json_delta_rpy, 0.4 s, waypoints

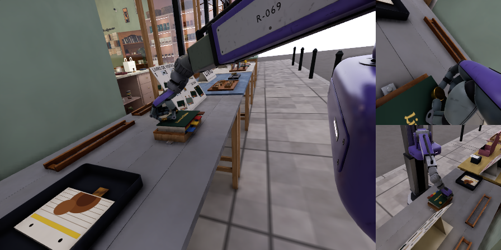R 650 -152 860, -1 0 -100, 81 58 -1, 5, tips 17 29 104, 19 64 104, 6 34 82, -8 31 75, -17 31 66. Base. Camera 176 306 1107, 57 -73 -39, -81 -57 -12

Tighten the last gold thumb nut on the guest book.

{"arm": {"position": {"x": -2.9, "y": 0.4, "z": -0.3}, "rotation": {"roll": -0.1, "pitch": -0.2, "yaw": -47.6}, "grip": 0.00, "thumb": {"thumb_x": 2.1, "thumb_y": 9.4, "thumb_z": -3.9}, "index": {"index_x": 1.7, "index_y": -10.8, "index_z": -5.0}, "middle": {"middle_x": 0.0, "middle_y": -2.1, "middle_z": -6.6}, "ring": {"ring_x": 0.1, "ring_y": -1.7, "ring_z": -6.3}, "little": {"little_x": 0.6, "little_y": -1.2, "little_z": -6.8}}}
